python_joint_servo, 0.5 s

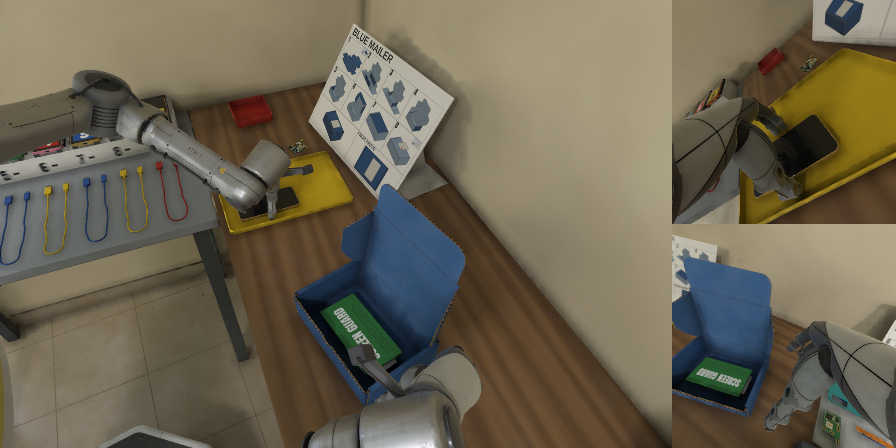R joints 40 73 -48 128 50 -54 79, 600 -230 189, -1 42 -91, 100 0 -2, 74, tips 9 -10 133, 16 112 134, 7 47 80, -11 44 71. L joints 54 54 -75 101 47 -104 141, 623 365 19, -3 2 -100, -15 -99 -2, 85, tips 10 1 133, 26 -100 136, 6 -100 135, -11 -43 71. Torso joints 712. Base. Camera 372 -407 795, 34 59 -74, 86 -50 -1
right.servo_j([0.697, 1.266, -0.830, 2.241, 0.877, -0.939, 1.371])
right.gripper.move(0.074)
right.move_thumb(0.009, -0.010, 0.133)
right.move_index(0.016, 0.112, 0.134)
right.move_middle(0.007, 0.047, 0.080)
right.move_ring(-0.011, 0.044, 0.071)
left.servo_j([0.935, 0.935, -1.311, 1.758, 0.814, -1.810, 2.467])
left.gripper.move(0.085)
left.move_thumb(0.010, 0.001, 0.133)
left.move_index(0.026, -0.100, 0.136)
left.move_middle(0.006, -0.100, 0.135)
left.move_ring(-0.011, -0.043, 0.071)
torso.move(0.712)
base.move(0.000, 0.000, 0.000)

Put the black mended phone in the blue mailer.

left.gripper.move(0.074)
left.move_thumb(0.011, -0.004, 0.134)
left.move_index(0.025, -0.094, 0.135)
left.move_middle(0.006, -0.093, 0.135)
